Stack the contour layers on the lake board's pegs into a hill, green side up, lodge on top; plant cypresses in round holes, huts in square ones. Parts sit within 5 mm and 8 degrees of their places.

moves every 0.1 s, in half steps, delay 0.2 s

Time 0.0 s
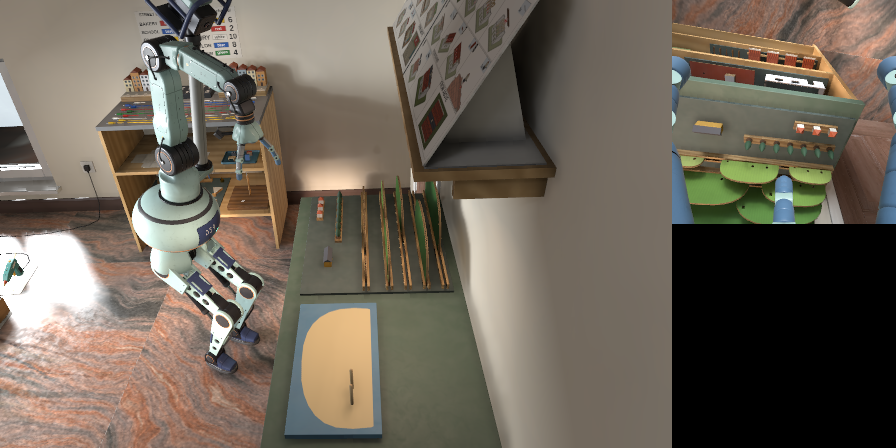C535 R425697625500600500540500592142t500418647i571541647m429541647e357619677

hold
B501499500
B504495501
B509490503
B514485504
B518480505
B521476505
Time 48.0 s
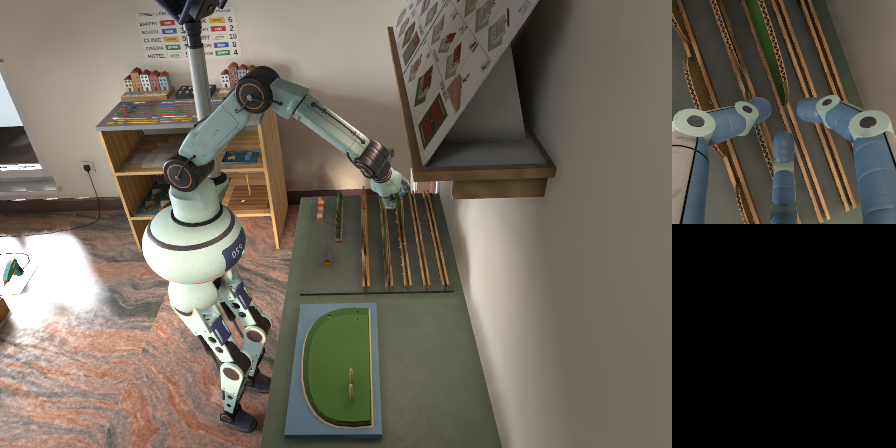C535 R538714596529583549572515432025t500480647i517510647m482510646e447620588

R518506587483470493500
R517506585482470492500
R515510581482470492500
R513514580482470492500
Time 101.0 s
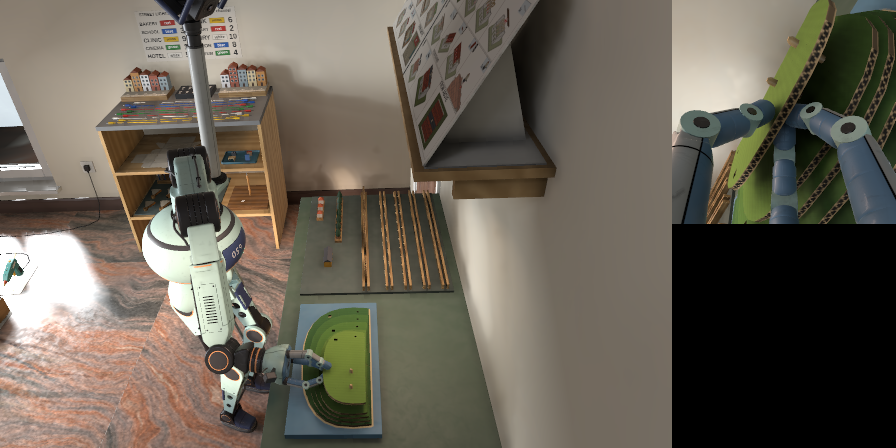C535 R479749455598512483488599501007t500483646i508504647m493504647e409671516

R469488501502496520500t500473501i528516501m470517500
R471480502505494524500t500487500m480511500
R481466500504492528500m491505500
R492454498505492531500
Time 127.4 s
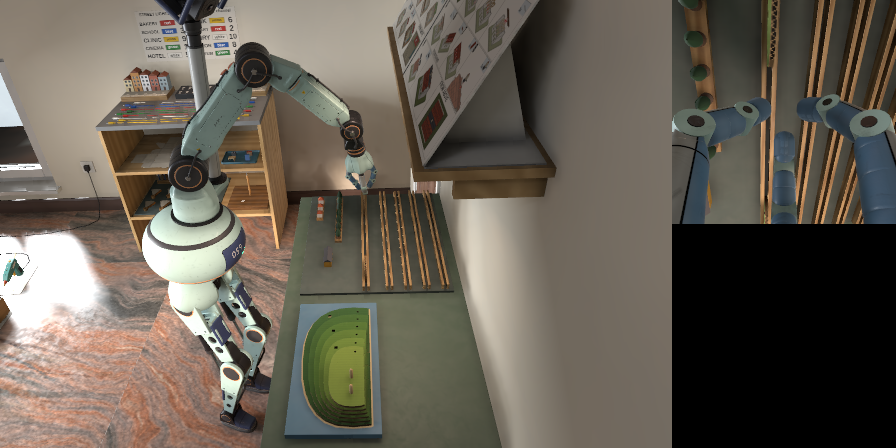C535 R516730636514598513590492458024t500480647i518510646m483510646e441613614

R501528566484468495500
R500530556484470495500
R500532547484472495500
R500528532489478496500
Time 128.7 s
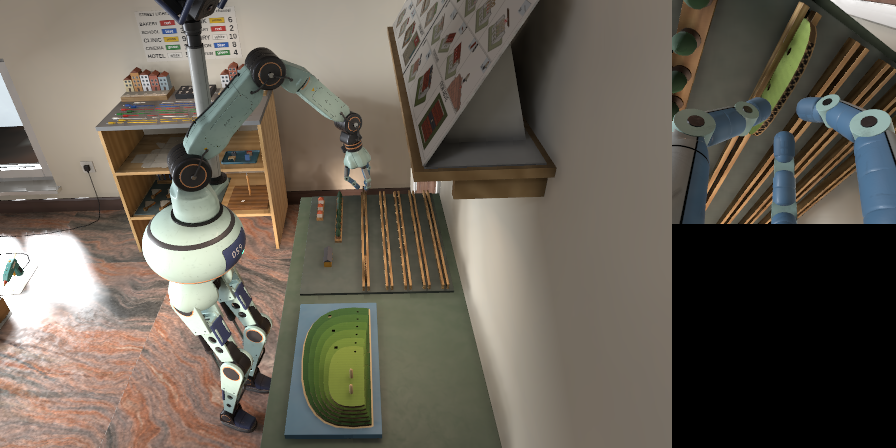C535 R516741655517598500598483496024t500480647i518510646m483510646e445621628

R504532500500498500500
R502528501
R500520500
hold
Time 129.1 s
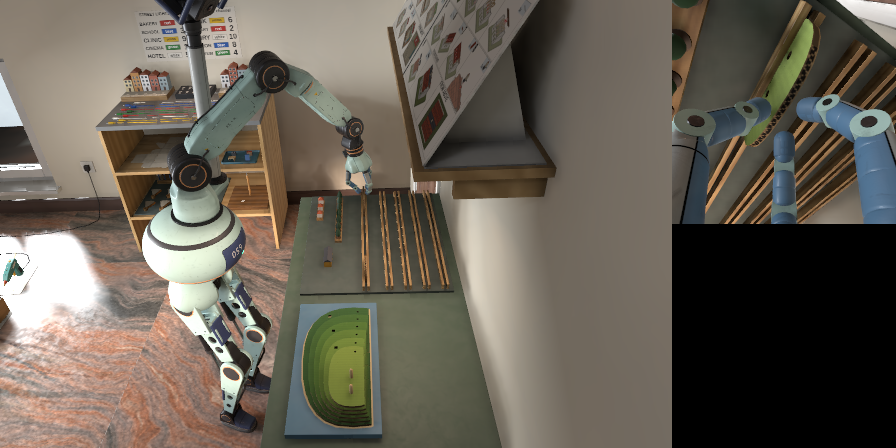C535 R517746655517599500598483496024t500480647i518510646m483510646e448624629

hold
Rt500505500i496498500m503498500
hold
Rt500505500
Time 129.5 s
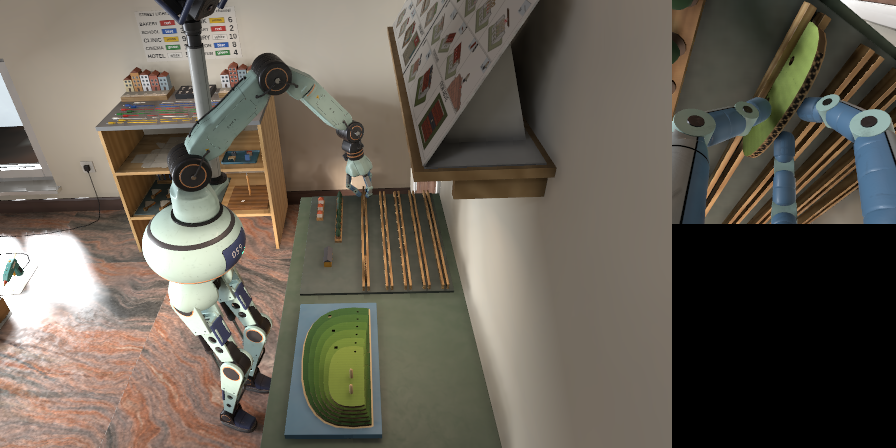C535 R517748655517598500598483496024t500480647i518510646m483510646e449626630

Rt500505500i496498500m503498500
Rt500505500i496498500m503498500
Rt500505500m503498501
Rt500500499i496497500m504498500
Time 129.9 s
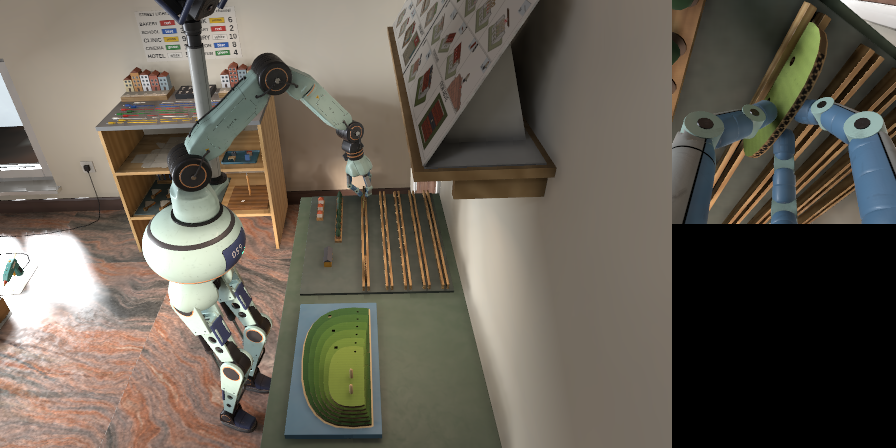C535 R517748655517598500598483496015t500485647i514508646m486508646e449626630

R500502500i495496500m505497500
Ri495496499m505496499
Ri494496499m505496499
Ri494496499m505496499
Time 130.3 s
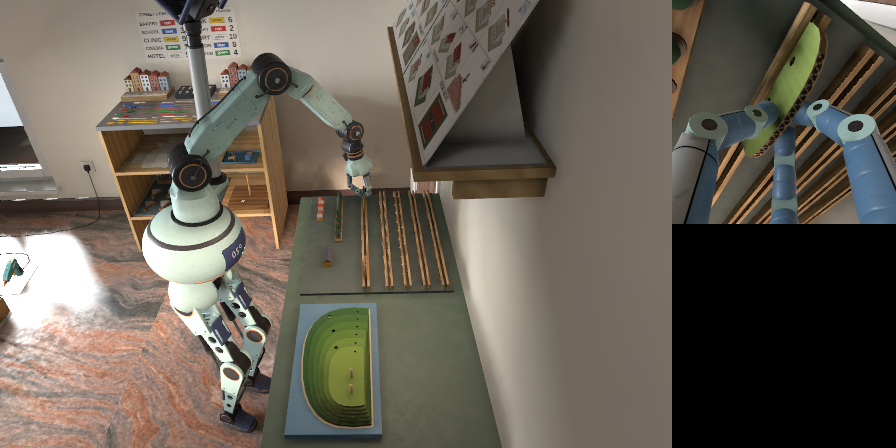C535 R517748655517598500598483496011t500486647i511507648m489507647e449626630

Rm505496499
Rt500505497i493495495m506496496
Rt500516492i481488485m518489486
Rt500525485i471483473m528483474
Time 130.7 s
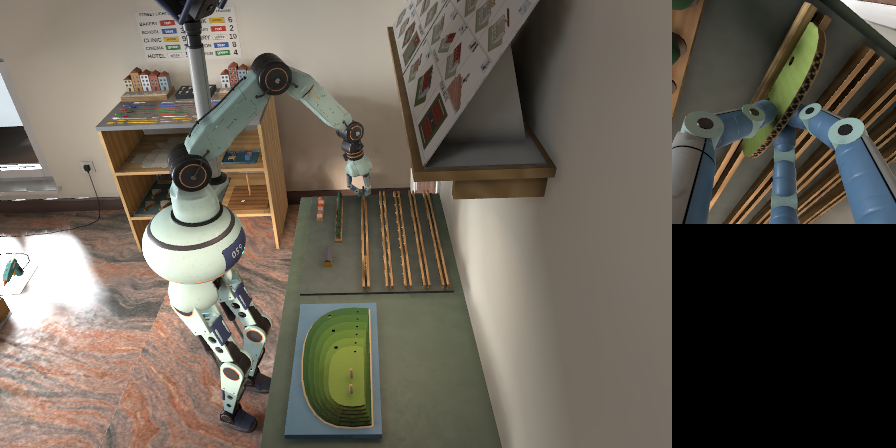C535 R517748655517598500598483496006t500485647i507505648m492505648e449626630

Rt500527483i469481470m531482471
Ri470482471m530482472
hold
hold
R500492500m529482473
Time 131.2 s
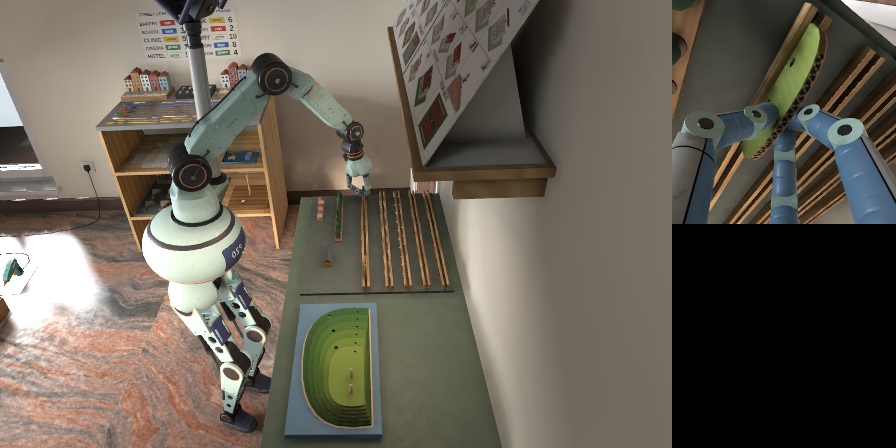C535 R517749655517599500598483496001t500487645i505504646m495504645e449626630

R500480500
R497466501499500495500
R493456500500502488500
R488450497501504482500
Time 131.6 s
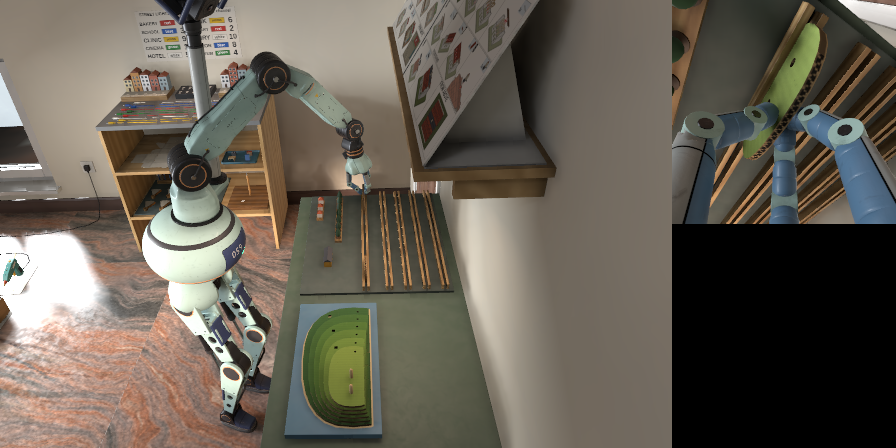C535 R517746654518598500598482496001t500487645i505504646m494504645e448625629

R482450492502506480500
R482450480507512488500
R486456469514520496500
R490464454519526504500
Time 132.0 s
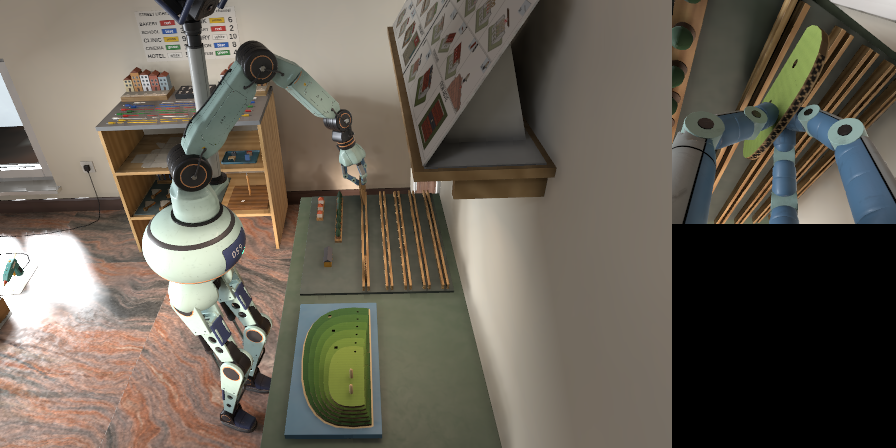C535 R514735653530595500595470492001t500487645i504504646m494504645e440615627

R493470445519528507500
R495474434520530509500
R494476427520530509500
R495480418521530508500
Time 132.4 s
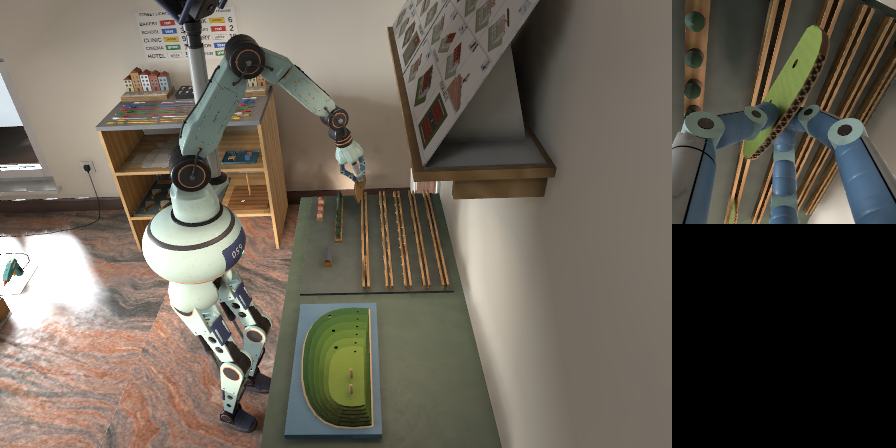C535 R512727643529596508592475470001t500487645i504504646m494504645e434608619

R495484414521530508500
R497486410521530508500
R496490409521530508500
R496492409522530506500
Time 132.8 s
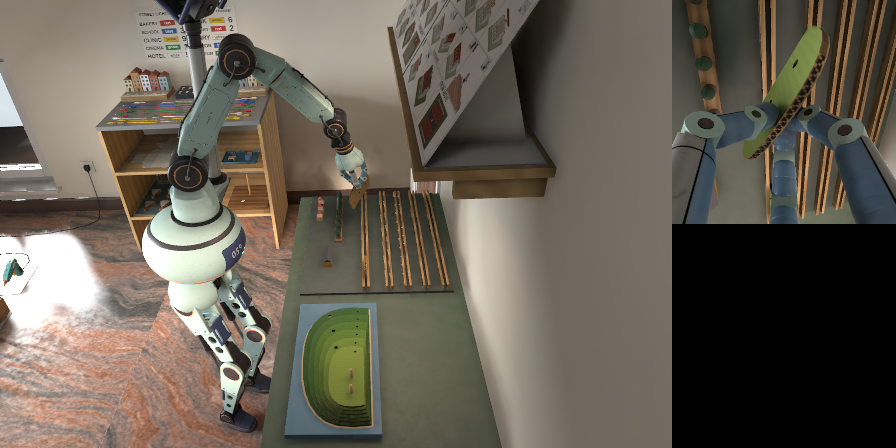C535 R511723625526595517583487446001t500487645i504504646m494504645e430605608

R495492406520530505500
R495494402521530503500
R495496402521528503500
R492498403522528502500
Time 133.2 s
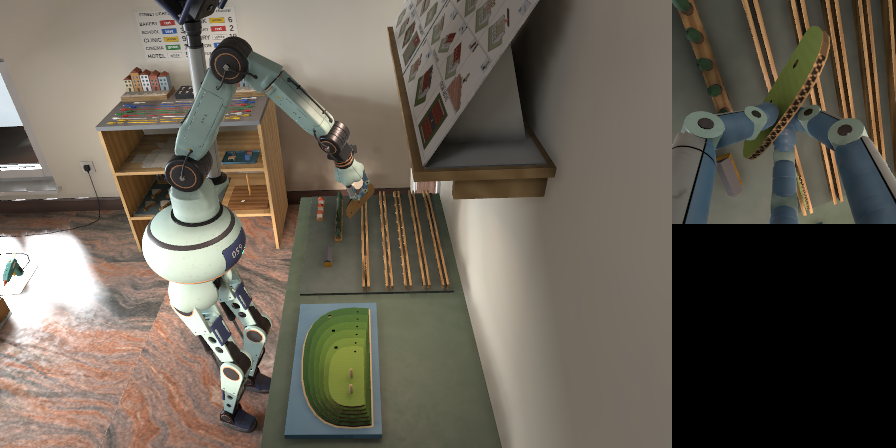C535 R509720604527592527569501427001t500487645i504504646m494504645e429604598

R492500403522530502500
R491500402523530500500
R488502402523528500500
R488502402523528497500
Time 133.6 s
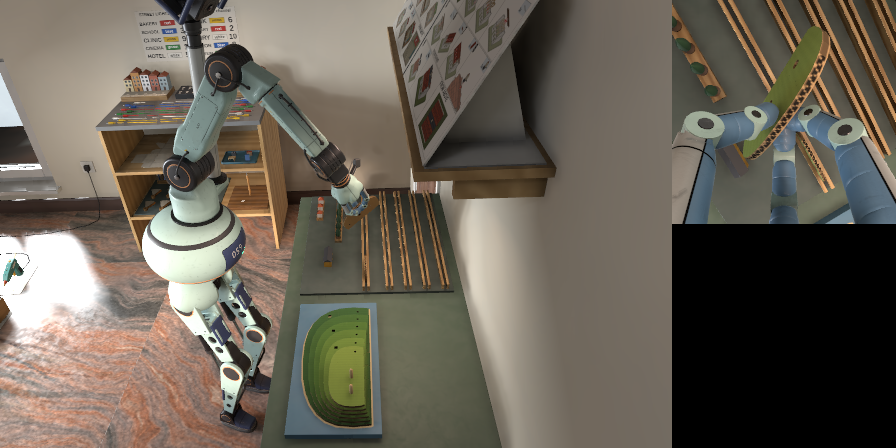C535 R508720583533587537551516415001t500487645i504504646m494504645e428606587

R489504401523528497500
R487504400523528497500
R486504401524530495500
R484506405524530495500
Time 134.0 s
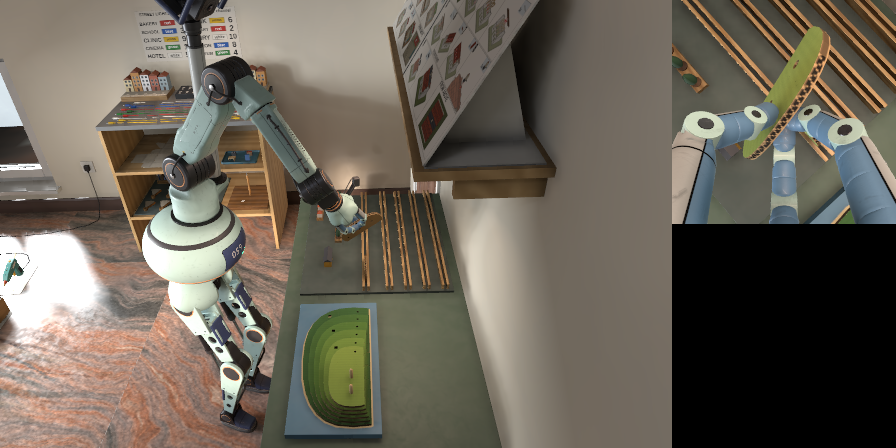C535 R505720561543579544532531411001t500487645i504504646m494504645e428610574

R484506405524528495500
R485506407522528494500
R484508405523528493500
R484508405523528493500
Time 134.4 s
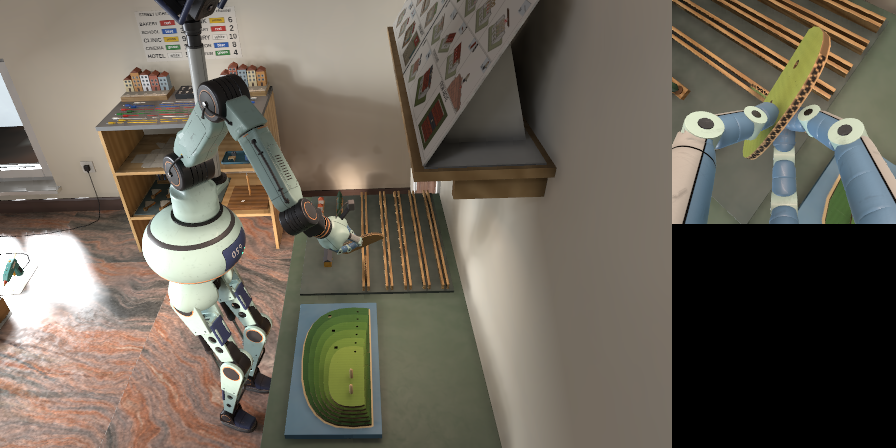C535 R502721540556569546514547413001t500487645i504504646m494504645e427616561

R483508404523530493500
R482508405523530493500
R481510410523528493500
R483510411524528491500
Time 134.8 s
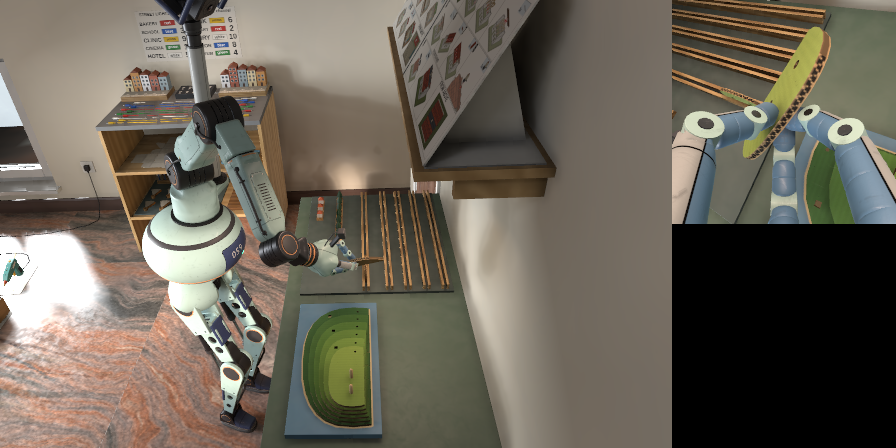C535 R499722519569557544499562421001t500487645i504504646m494504645e424624547

R482510408524530491500
R482512413523530493500
R481512414522528490500
R483514415522528490500
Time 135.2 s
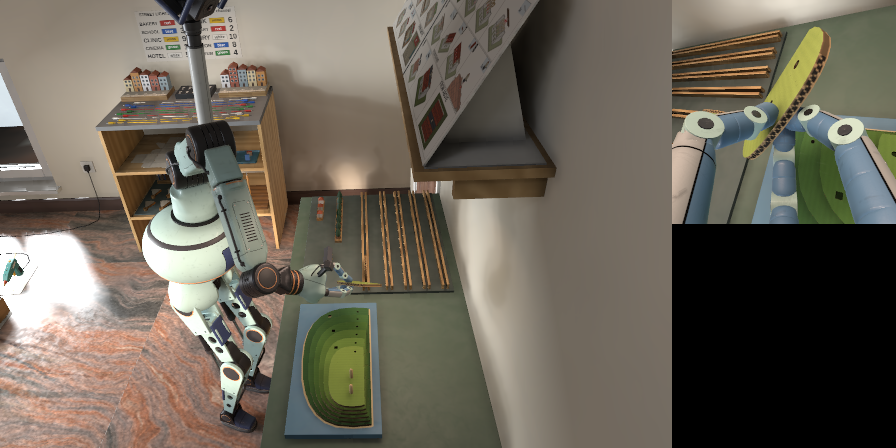C535 R495724499581545537487575436001t500487645i504504646m494504645e420634535

R483516415524530491500
R482516420524530491500
R483516423522530490500
R484520425522528490500
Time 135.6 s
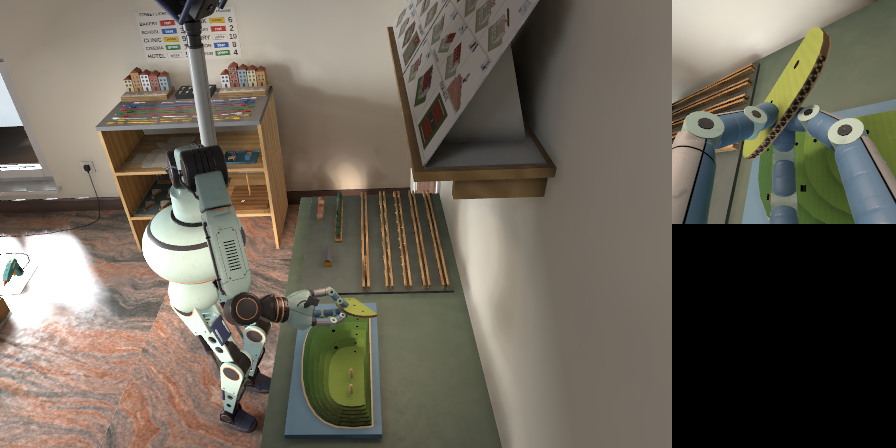C535 R491726480590534526481587454001t500487645i504504646m494503645e415645526

R483522430524528491500
R485526435524528491500
R488528442524528491500
R490532450524526491500
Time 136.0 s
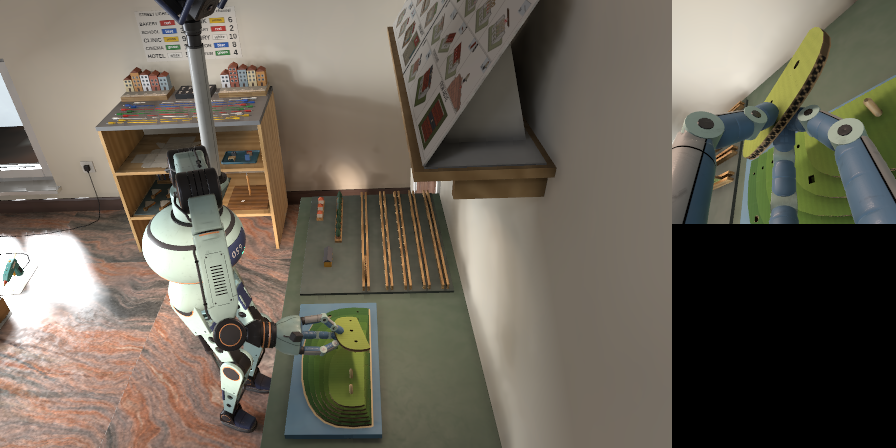C535 R487731461597523510480595477001t500487645i504504646m494503645e411659519

R494534459521524492500
R496528472516520493500
R497518485509512496500
R499510495505506499500
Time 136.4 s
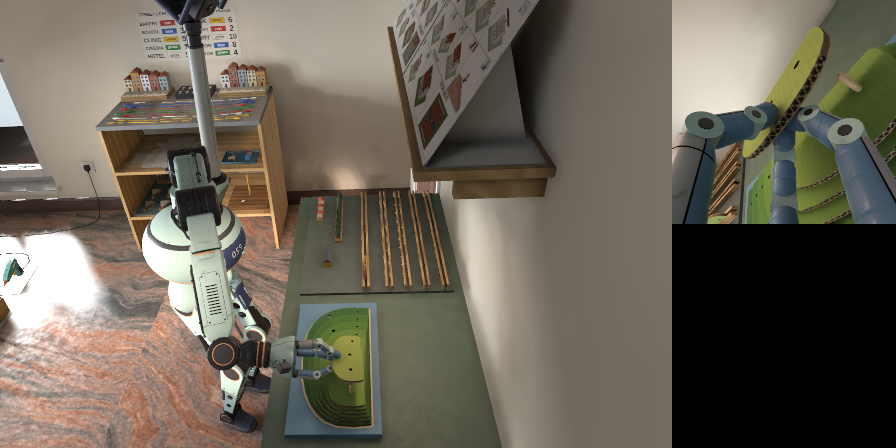C535 R485737452599516497483598495001t500487645i504504646m494503645e409667516

hold
hold
hold
R503506499498500499500
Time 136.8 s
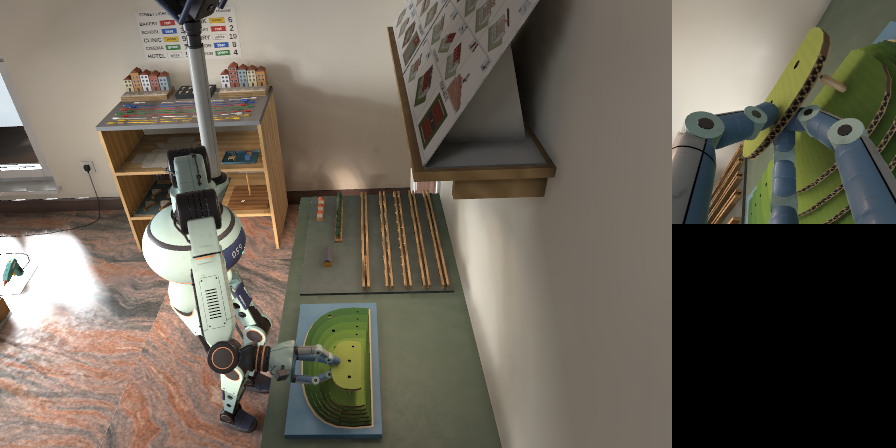C535 R485739451599515494485599499001t500487645i504504646m494503645e409669516

R503514499497502501500
R503518499496502500500
R503518499
R502514501497500501500
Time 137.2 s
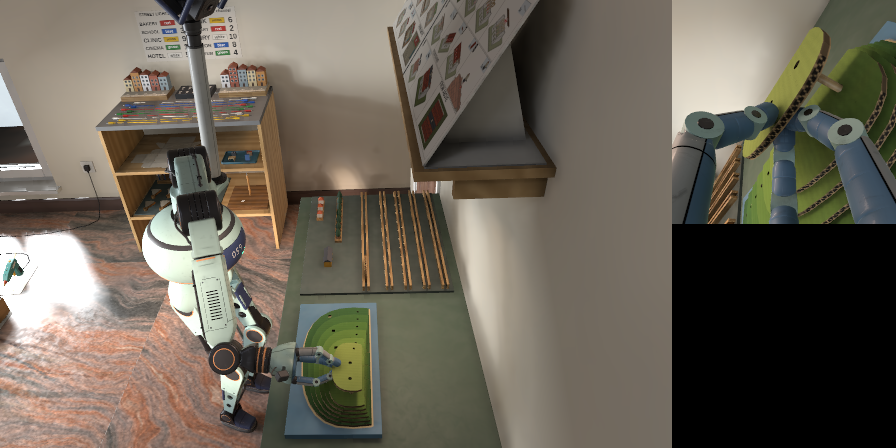C535 R485741451599515493485599497001t500487645i504504646m494503645e410670516

R500508500
R500506500
R501506498
R500504500
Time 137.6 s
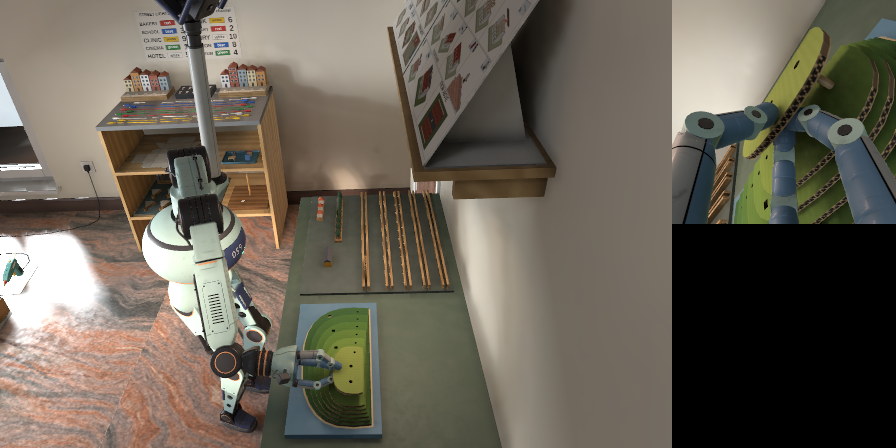C535 R485744451599515493485599496001t500487645i504504646m494503645e410673516

R499504502
R500504500
hold
R500504500
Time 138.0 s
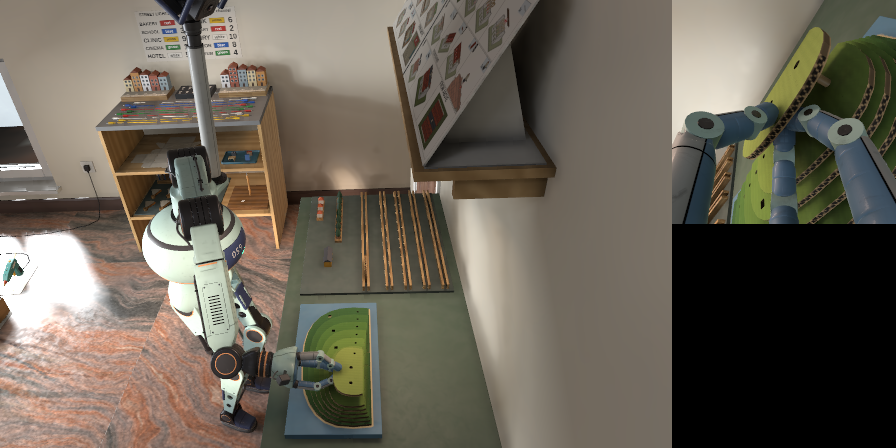C535 R485745451599515493485599496001t500487645i504504646m494503645e410673516

R499504502
R500504500
hold
R500504500
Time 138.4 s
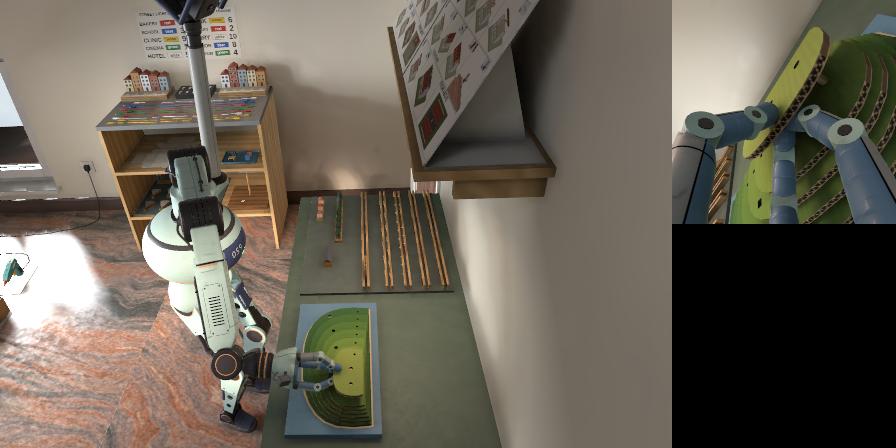C535 R485745451599515493485599496001t500487645i504504646m494503645e410674515

R499504502
R500504500
hold
R500502500
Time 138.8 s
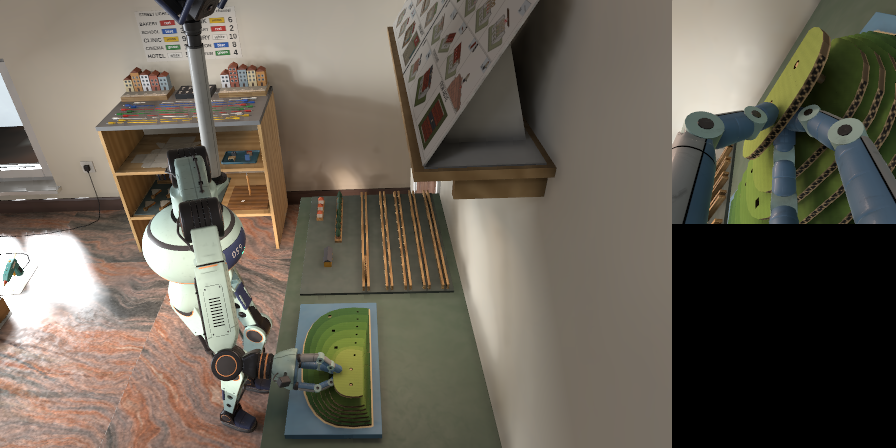C535 R485746451599515493485599496001t500487645i504504646m494503645e410675515

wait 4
Rt500520489i477485480m523486481
Rt500507497i491495495m509495495
R500500500501500503500t500499500i501500500m499500500
R498498499501500505500t500497500i503502500m497502500
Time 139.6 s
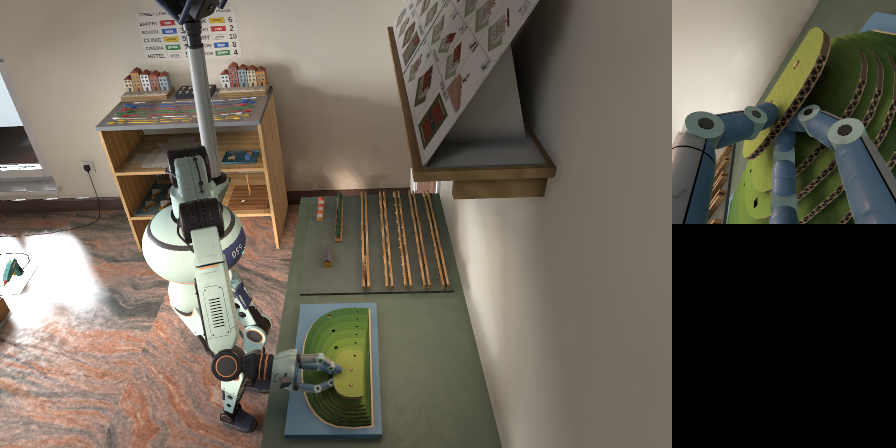C535 R485747451599515493485599496001t500487646i504504646m494504645e410675515

R495498501501500505500t500496499i504502499m496502499
R485496503501500510500t500483499i518509500m484509500
R474494501503500515500t500471500i530516500m473515501
R469484501504500521500t500474501i529516501m472516501
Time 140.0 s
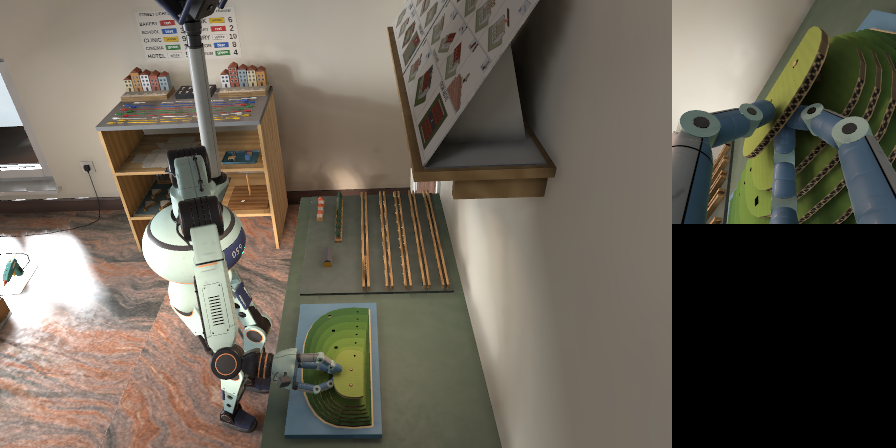C535 R485746451598518493482598496008t500483646i507506646m491505646e410673515

R474476501505502524500t500486500m480512500
R484462500505502526500t500496500i509505500m490506500
R497456501506500525500
R508458498504500521500m499500500
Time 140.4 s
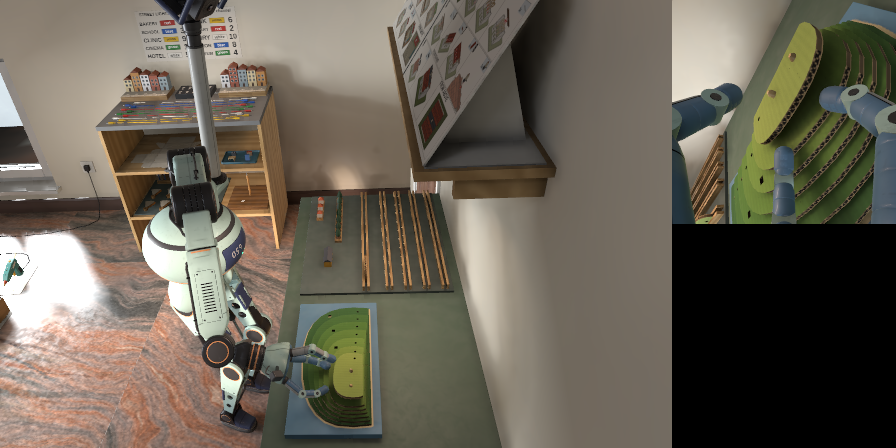C535 R478743451594534492466594500071t500455646i537522647m463522646e408659518

R515468495503500515500
R520480493502500508500
R523490493
R524496491501500503500
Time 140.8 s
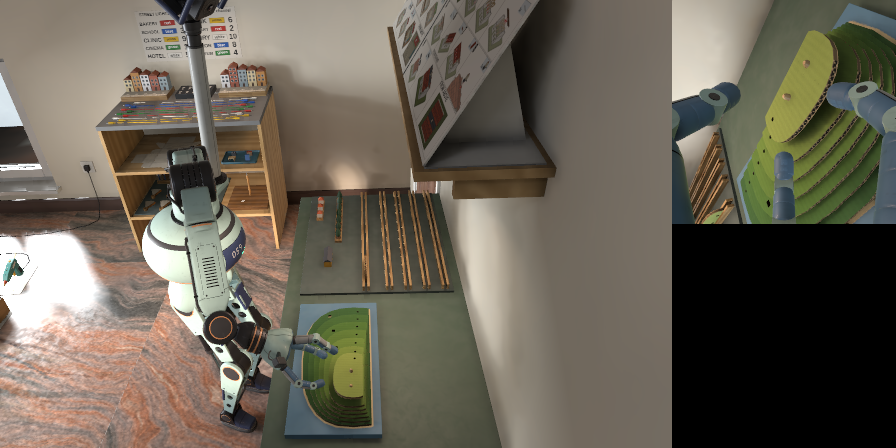C535 R480735451588546493454589502074t500455646i539523647m461522647e409652521

R524496491
R523494493501500503500
R523496493
R525498494499500502500
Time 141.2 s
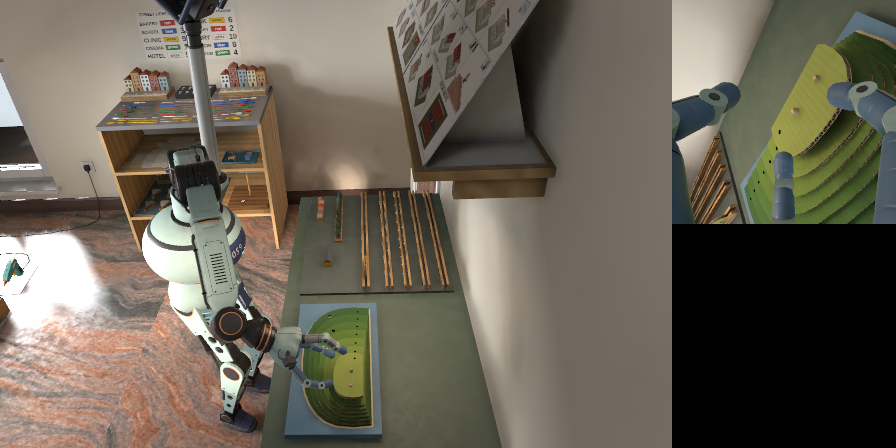C535 R485734449587548494452588503074t500455646i539523647m461522646e411653521

R525500494499500502500
R525504494
R526512495
R524520498
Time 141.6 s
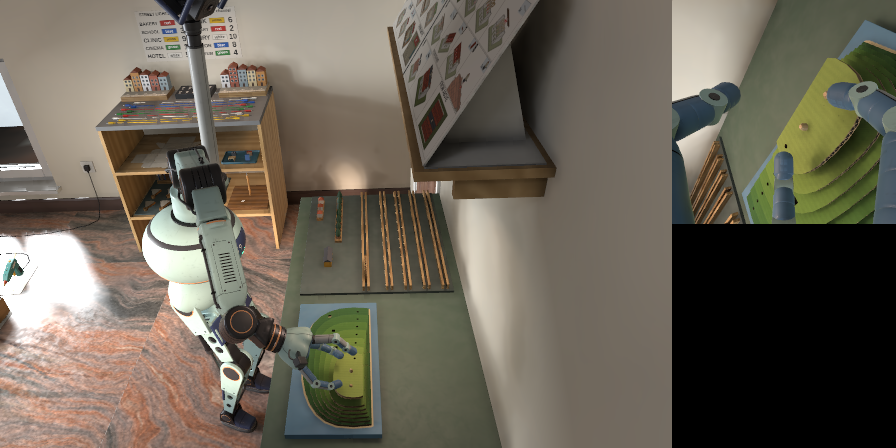C535 R490733447587550494450587503074t500455646i539523647m461522646e414655521

R522524499500500500500
R512530500
R504530500
R501524498
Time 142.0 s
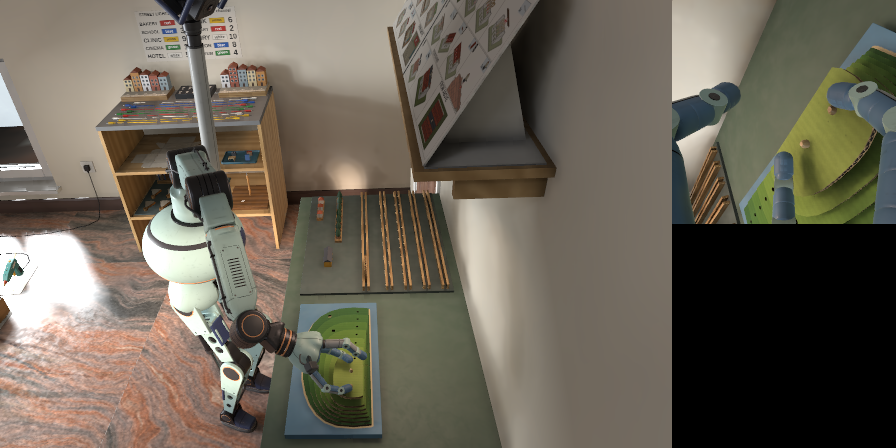C535 R495737447586550494450587503074t500455646i539523647m461522646e417661521

R501516498
R500508500
hold
hold
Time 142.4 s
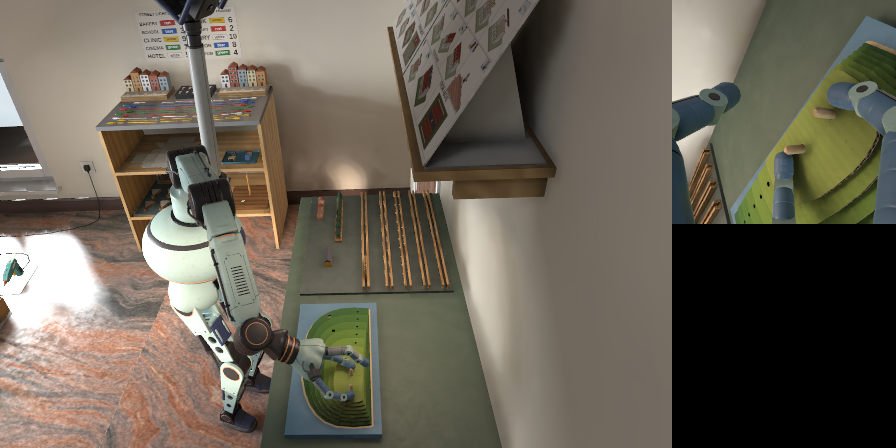C535 R496742446586550494450587503074t500455646i539523647m461522646e417665520

R497490501
R495476501
R491462504497496501500
R491456507492490502500t500506500i495497500m505497500
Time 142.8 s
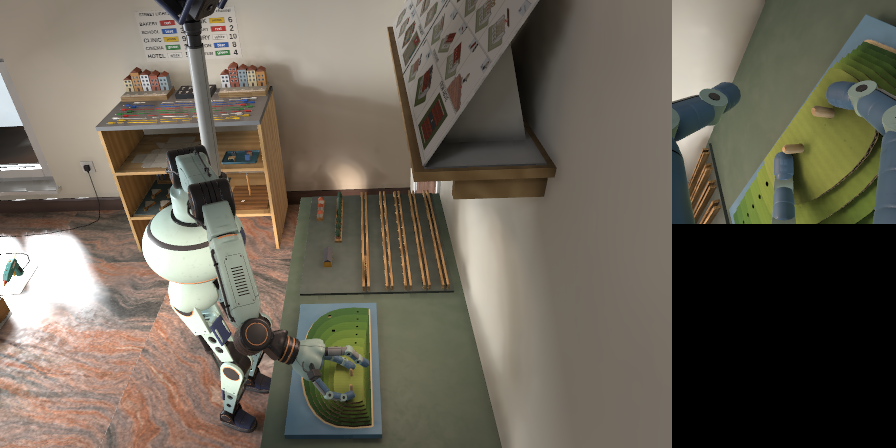C535 R496742446586550494450587503074t500455646i539522647m461522646e417664520

R495462513487484502500t500512500i490494500m510494500
R497472521482478503500t500512500i490494500m510494500
R500482528479474504500t500512500i489494500m511494500
R504486533479470504500t500512500i489494500m511494500
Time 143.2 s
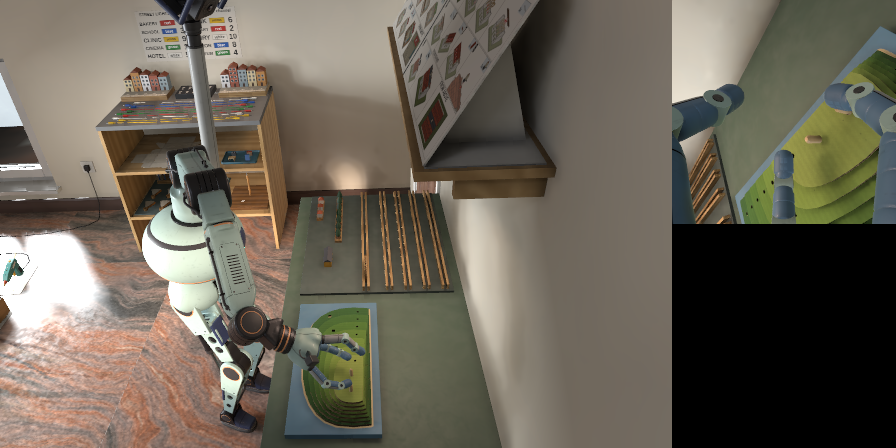C535 R494733449586551498449586492060t500462646i533519647m467519647e416656522

R506490536479470504500t500512500i489494500m510494500
R507494539479470504500t500503499i495497498m504498498
R507496544479470504500t500511496i485491493m515491493
R509498545479470504500t500504499i495497498m505497498
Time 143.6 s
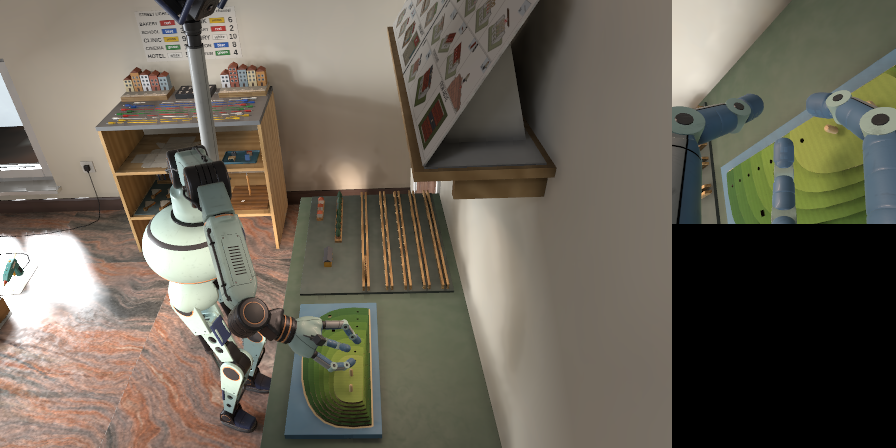C535 R495730455584553506451582470035t500475647i523513647m477513647e417654523

R511496548479470504500t500513495i485491493m515491493
R511500548481470505500t500497503i504503504m496503504
R509500547479470504500t500504498i494497498m505497498
R510502550479470504500t500493504i508505505m492505505
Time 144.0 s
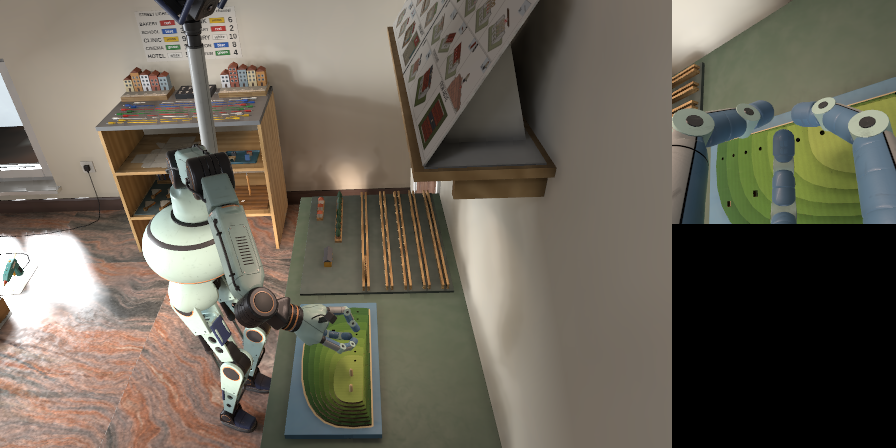C535 R496730466580558516458573447014t500484644i512507643m487507643e419649526

R510500550481470505500t500496502i506503503
R512500551481468505500
R512502551479468504500
R512502551480470502500
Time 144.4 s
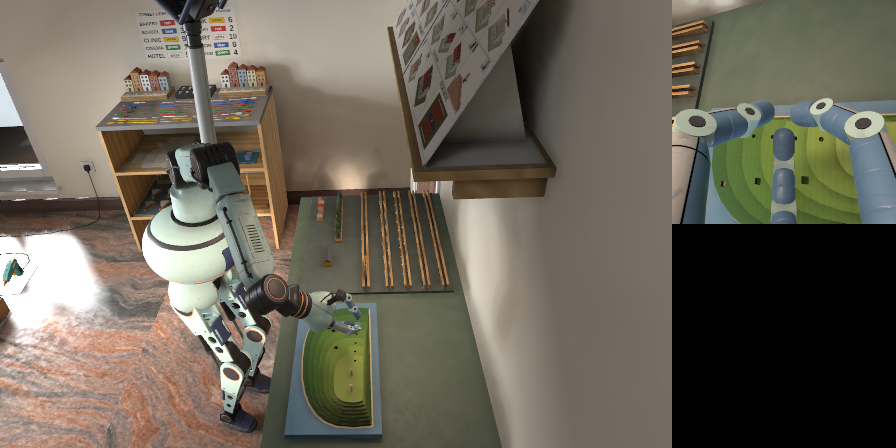C535 R499730477574563524470562427019t500481646i514508645m485509645e422645530

R511504553482470503500
R511502553481470505500
R512504554479470504500
R513502552480470502500
